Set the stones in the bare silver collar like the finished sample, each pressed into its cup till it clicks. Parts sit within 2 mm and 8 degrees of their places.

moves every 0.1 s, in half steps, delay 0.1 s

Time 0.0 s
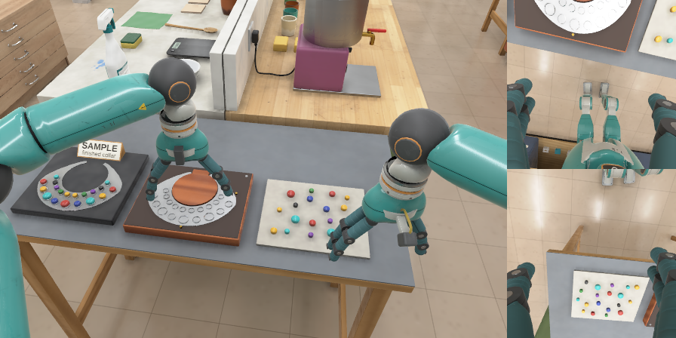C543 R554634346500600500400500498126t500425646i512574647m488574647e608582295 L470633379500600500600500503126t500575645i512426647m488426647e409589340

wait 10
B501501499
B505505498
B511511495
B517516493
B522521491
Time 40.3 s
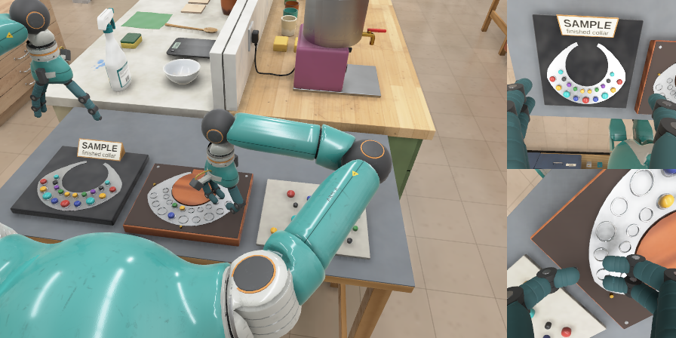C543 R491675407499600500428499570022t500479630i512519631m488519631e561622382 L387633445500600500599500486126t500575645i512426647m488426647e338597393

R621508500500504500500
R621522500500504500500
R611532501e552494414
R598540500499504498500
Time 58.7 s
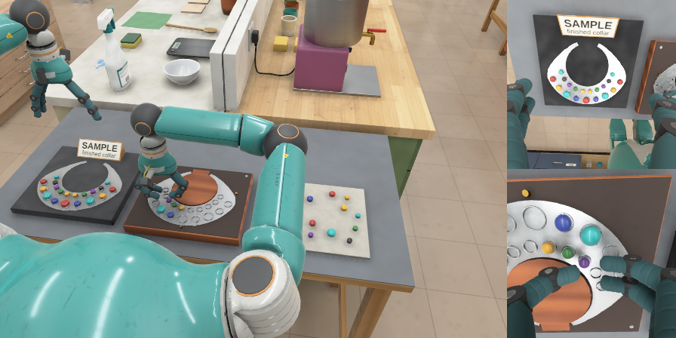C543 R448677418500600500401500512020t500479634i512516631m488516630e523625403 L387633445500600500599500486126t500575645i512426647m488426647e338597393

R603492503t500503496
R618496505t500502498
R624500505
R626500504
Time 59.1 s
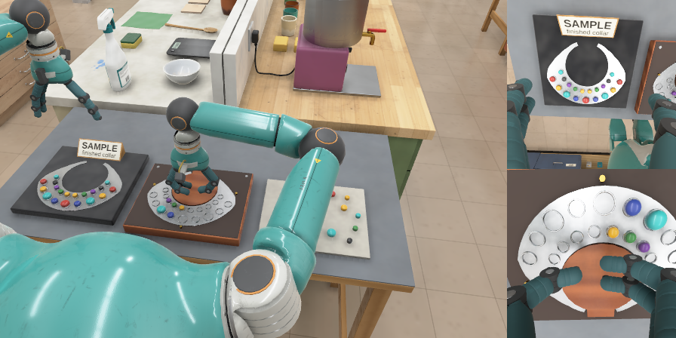C543 R472675419500600501401500512017t500482630i512516631m488516630e545624394 L387633445500600500599500486126t500575645i512426647m488426647e338597393

R626500504
R626500504e587494428
R626506504e581492422
R624518505e572500420
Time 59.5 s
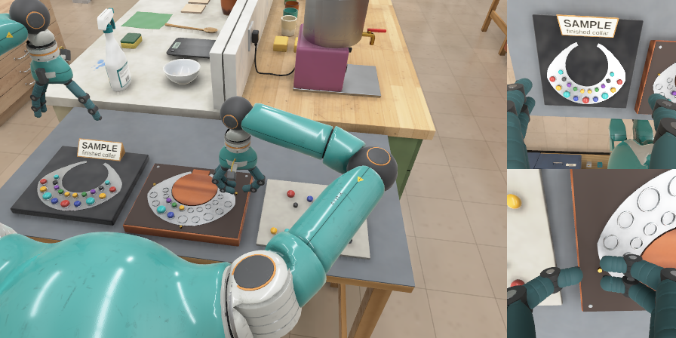C543 R500675419500600500401500512017t500482630i512516631m488516630e565624378 L387634445500600500599500486126t500575645i512426647m488426647e338597393

R621530506500500500500e558504427
R606540504e544506437
R582538503e531506451
R555528503e518502470
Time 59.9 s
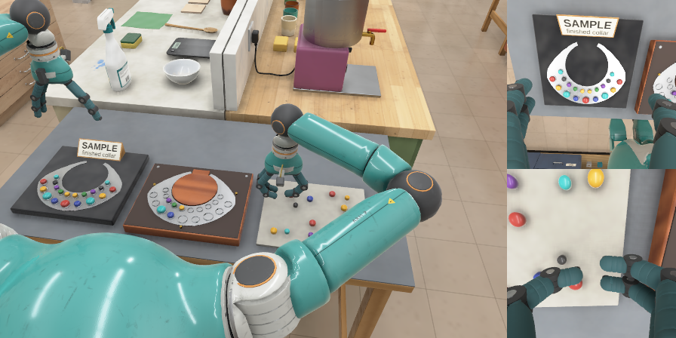C543 R525682420499600500401499512017t500482630i512516631m488516630e576625364 L387633445500600500599500486126t500575645i512426647m488426647e339598393

R528516502
R511506501
hold
hold
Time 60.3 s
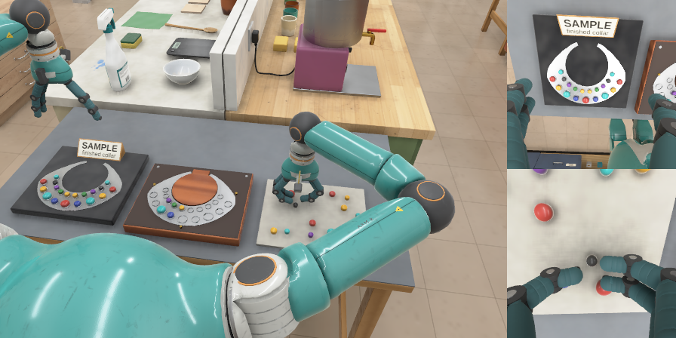C543 R531685420500600500401500512017t500482630i512516631m488516630e577625362 L387633445500600500599500486126t500575645i512426647m488426647e339598393

hold
R499510502
R499522502
R499524502
R500520500
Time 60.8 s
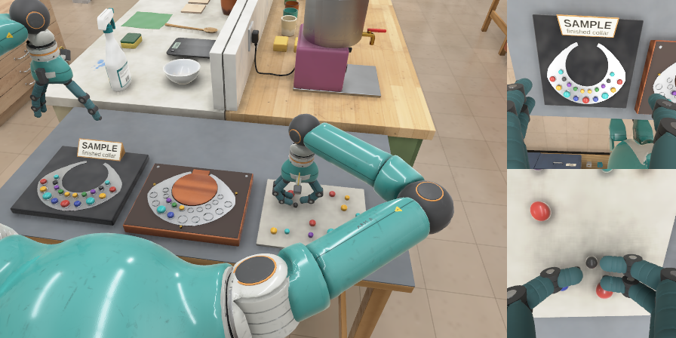C543 R530688421500600500401500512017t500482630i512516631m488516630e577627362 L387633445500600500599500486126t500575645i512426647m488426647e339598393

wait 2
R500502500
hold
Rt500504500i500496500m500496500
R500500500i500495500m500495500
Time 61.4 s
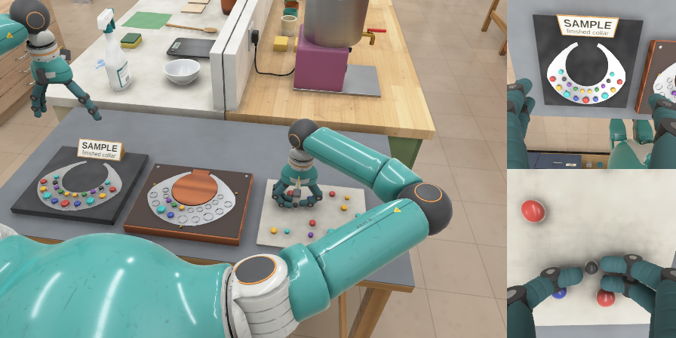C543 R530690421500600500401500512016t500483629i512516631m488516630e577627362 L387633445500600500599500486126t500575645i512426647m488426647e339598393

Rt500504500
Rt500504500i500495500m500495500
Ri500495500m500495500
Rt500498500i500500499m500495500
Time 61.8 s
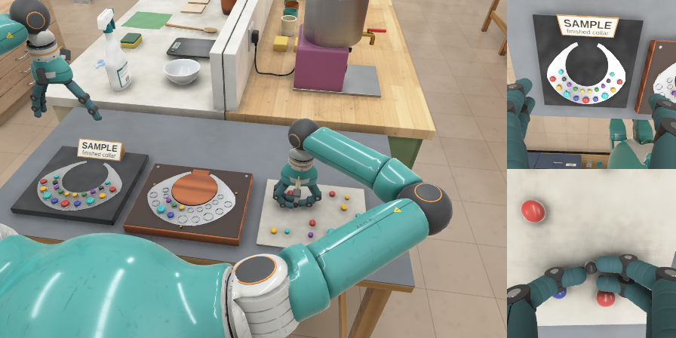C543 R530690421500600500401500512007t500487630i512512631m488511630e577627362 L387633445500600500599500486126t500575645i512426647m488426647e339598393

Ri500501500m500495500
Rt500500499i500499499m500500499
R500498500t500503499i500497499
R500486500
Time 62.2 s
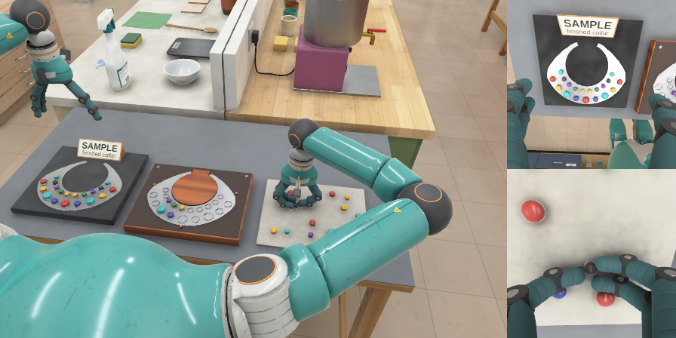C543 R530690421500600500401500512006t500486629i512512631m488507630e577627362 L387633445500600500599500486126t500575645i512426647m488426647e339598393

R496472501m500501500
R484468501
R465466500
R436452502
